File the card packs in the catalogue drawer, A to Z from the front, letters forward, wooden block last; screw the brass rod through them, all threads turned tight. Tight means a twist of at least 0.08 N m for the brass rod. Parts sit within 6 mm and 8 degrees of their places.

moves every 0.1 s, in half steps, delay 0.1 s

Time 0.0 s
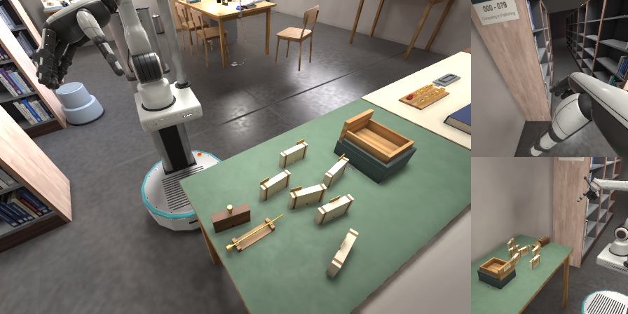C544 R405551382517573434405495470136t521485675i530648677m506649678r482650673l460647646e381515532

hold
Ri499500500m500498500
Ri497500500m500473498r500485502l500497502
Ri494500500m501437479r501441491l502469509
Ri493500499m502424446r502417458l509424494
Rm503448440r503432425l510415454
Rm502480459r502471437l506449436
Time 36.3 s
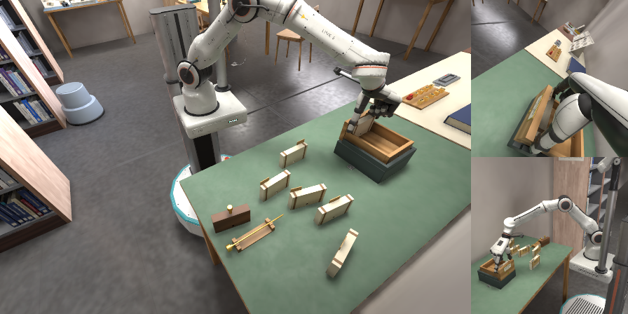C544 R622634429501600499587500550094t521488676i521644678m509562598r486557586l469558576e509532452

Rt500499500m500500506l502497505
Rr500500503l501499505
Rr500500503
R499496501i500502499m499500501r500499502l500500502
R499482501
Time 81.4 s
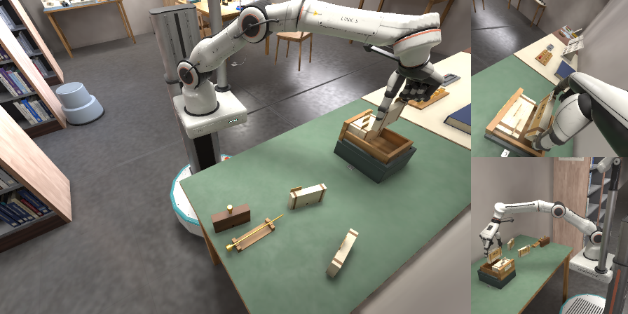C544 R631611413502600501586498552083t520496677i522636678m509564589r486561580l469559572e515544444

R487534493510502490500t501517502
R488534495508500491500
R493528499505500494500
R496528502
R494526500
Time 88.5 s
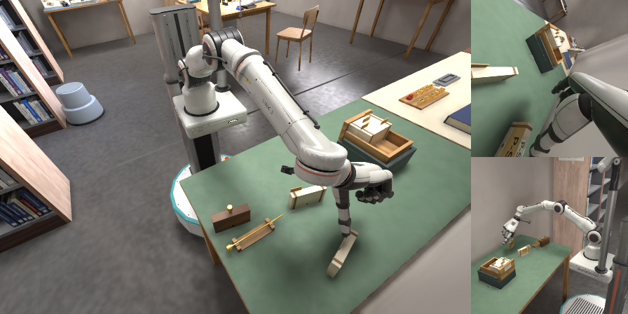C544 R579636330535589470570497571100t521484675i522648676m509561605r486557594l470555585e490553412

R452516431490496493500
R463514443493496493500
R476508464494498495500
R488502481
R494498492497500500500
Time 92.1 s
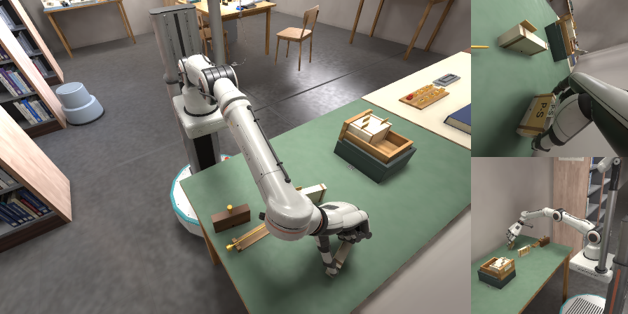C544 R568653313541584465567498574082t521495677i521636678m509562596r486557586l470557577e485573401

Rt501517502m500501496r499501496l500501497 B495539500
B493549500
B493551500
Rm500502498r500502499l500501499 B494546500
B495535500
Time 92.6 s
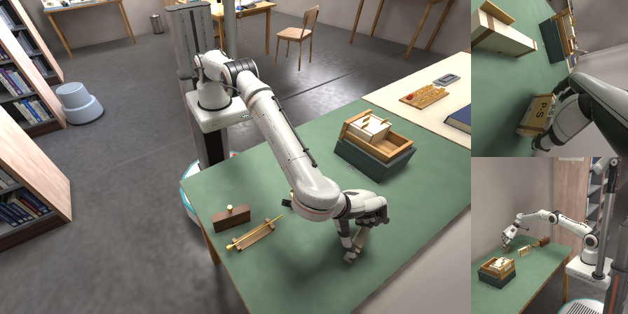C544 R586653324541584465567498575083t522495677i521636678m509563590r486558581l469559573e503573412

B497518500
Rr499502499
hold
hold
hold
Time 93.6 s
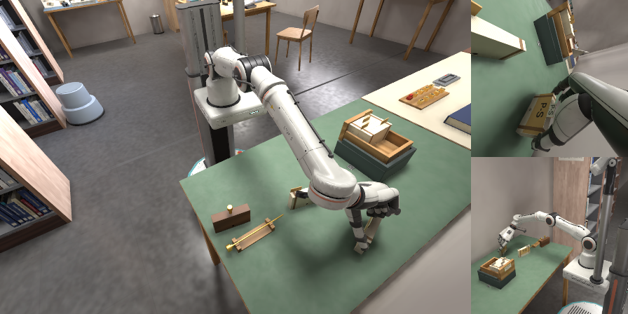C544 R594653329541584465567498575084t522495677i521636678m509564589r485561580l469560572e511573417

R497440503
R497430506
R505426515500502500500
R514428532
R526440557500506500500
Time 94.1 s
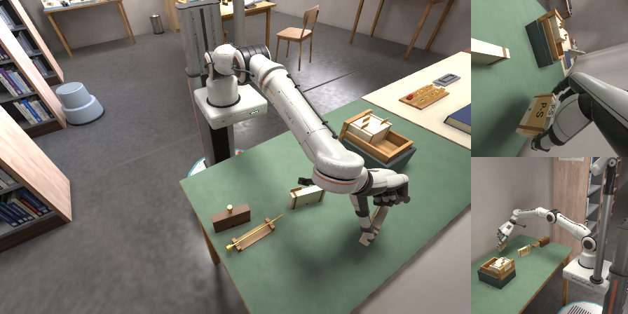C544 R594638330541584465567498574084t522495677i522636678m509564589r485561580l469560572e510565419

R535456577500508500500
R542466590501508501500
R542468593501510501500
R543468595500510500500
R543470595500508500500
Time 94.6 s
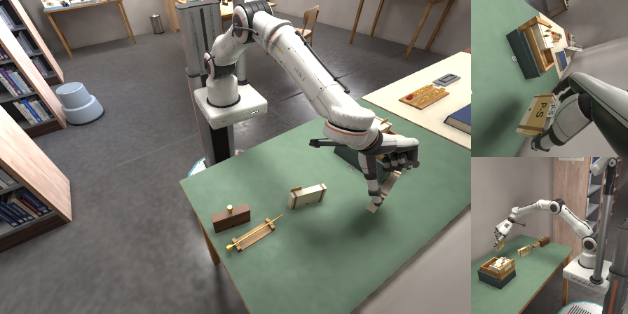C544 R604627350538584462573498569084t522495677i522636678m509564589r485561580l469560572e512540435

R545470596500508500500
R542470593501508501500
R543468595503510500500
R543468592501510499500
R543468595500508500500
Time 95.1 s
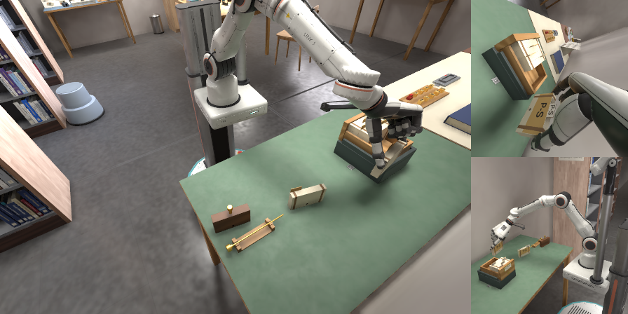C544 R617620374534585458579499561084t522495677i522636678m509564589r485561580l469560572e513525453

R543470595500508500500
R544470593500508500500
R541470588500508500500
R535472577501508499500
R528476567501506499500
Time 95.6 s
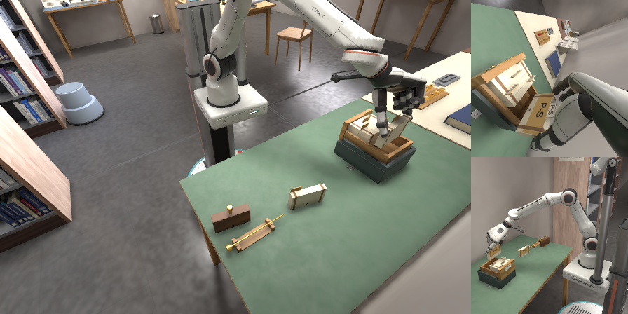C544 R629612399529585455584499554084t522495677i522636678m509564589r485561580l469560572e512517469

R517484543
R511490526501502499500
R502494510
R499494504
hold
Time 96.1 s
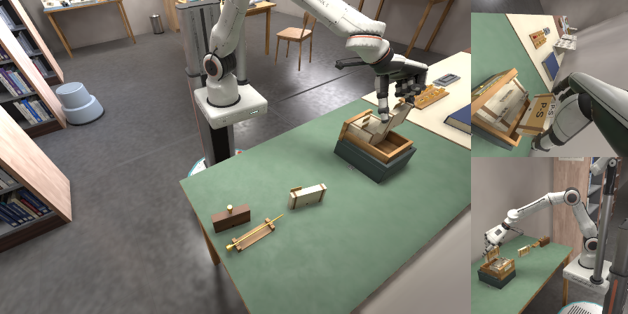C544 R635609410528585455586499550084t522495677i522636678m509564589r485561580l469560572e511515474

hold
R494506497503500497500
R491514495504500493500
R488528492507500490500
R488534492508500488500
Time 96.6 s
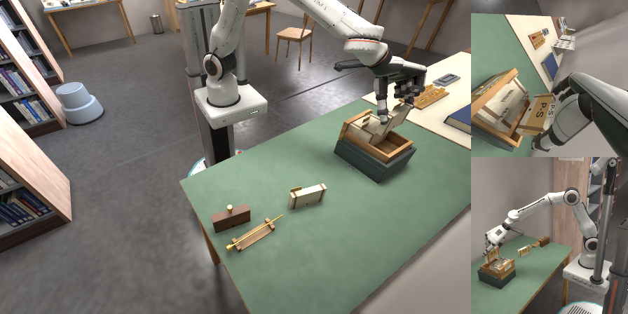C544 R634611409530585456586496550084t522495677i522636678m509564589r485561580l469560572e511516473

R491534492505500491500
R494530497
R496526502501500499500
R493526502
R489516498
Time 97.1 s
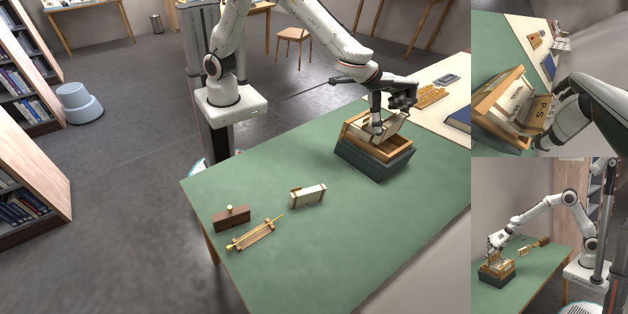C544 R633620408535585460586488550084t522495677i522636678m509564589r485561580l469560572e513518469

R488506495
R493508499499500501500
R499518504497500503500
R502524507495500506500
R502524510495500509500
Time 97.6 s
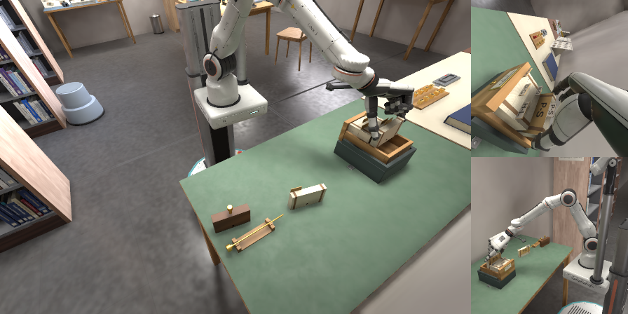C544 R632625408534585460586489550083t522496677i521636678m509564589r485561580l469560572e514518468

R501524514495500509500
R499524516493500507500
R499518510493500504500
R499512507
R497508506
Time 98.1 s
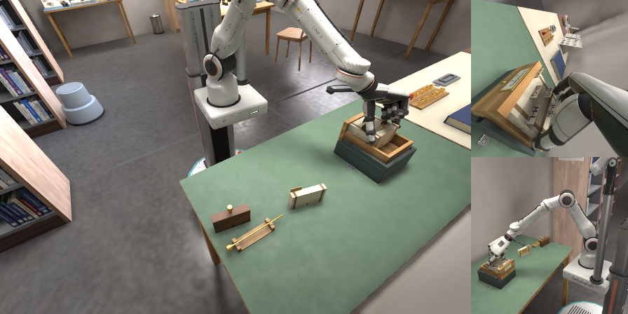C544 R633632410528585455586498550083t522496677i522636678m509564589r485561580l469560572e517520469

R497506503
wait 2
Rt500512502i500487502
Rt500504501i500496501
Rt500499500i500501500
Ri500501500
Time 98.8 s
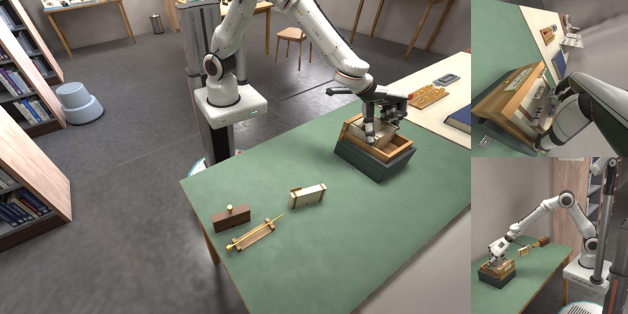C544 R633634410528584455586498551086t521493677i521637678m509564589r485561580l469560572e518520469

Rt500499500i500502500
Rt500499500i500502500
Rt500497500i500506499m500499503r500499502l500499502
Rt500492499i500509498m500499508l500500504
Rm500499508r500497508l500499505
Rm500500509r500498506l502497508
Ri501501500m500499507
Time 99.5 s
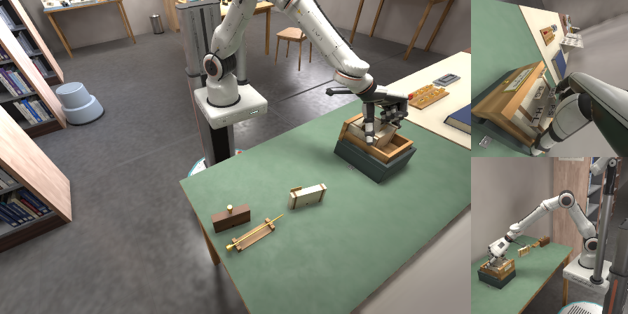C544 R633634411528585455586498551099t521485675i521648676m509563596r486559583l468559576e518520469

Rm500499506r500500503l501499503
Rm500499504r500500503l500500503
Rr500500503
Rr500500503
Rr500500503l501499501
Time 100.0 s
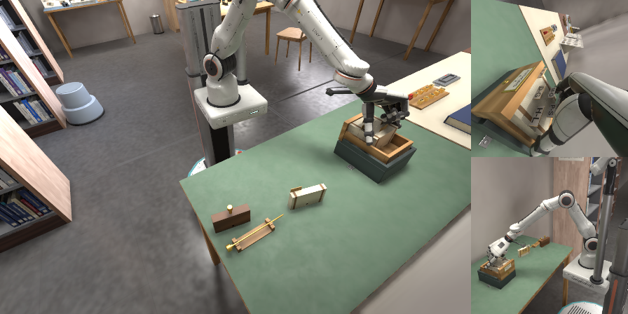C544 R633634410528584455586498551100t521484675i522649676m509562605r486558591l469556584e518520469

hold
hold
Rr500500501
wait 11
R497482500
R497462500
R496442502
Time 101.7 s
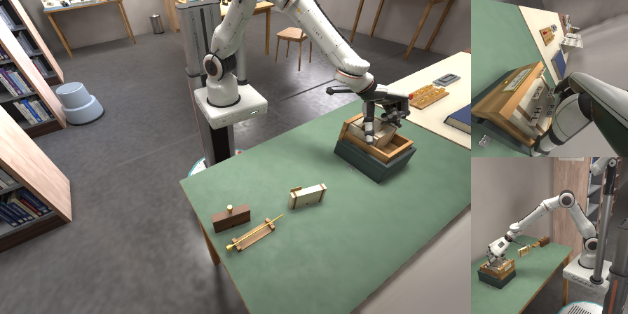C544 R633632410528584455586498551100t521484675i522649676m509562605r486557594l470555585e517520469

R496434502
R496430499
R491430495
R470442480504504504500
R448460465509506505500
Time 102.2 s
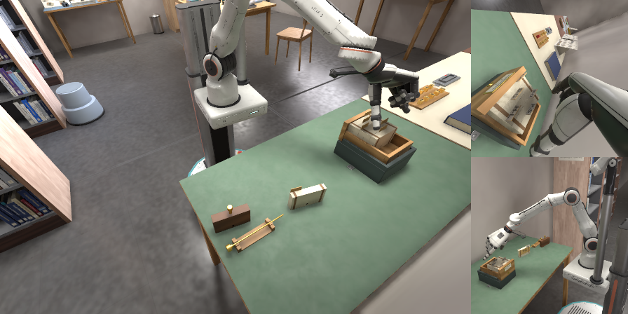C544 R630613409527585455587498550100t521484675i522649676m509562605r486557594l470555585e510515474

R430492452514506505500
R422518446516508506500
R419532444517508508500
R417534442516508509500
R419534444514508508500
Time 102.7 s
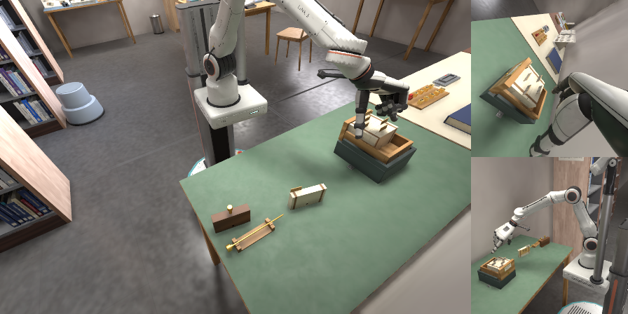C544 R611616397521591465590497544100t521484675i522649676m509562605r486557594l470555585e506515470

R420532445514508508500
R419532444514508508500
R417534442516508509500
R416534444516508509500
R417532445514508508500
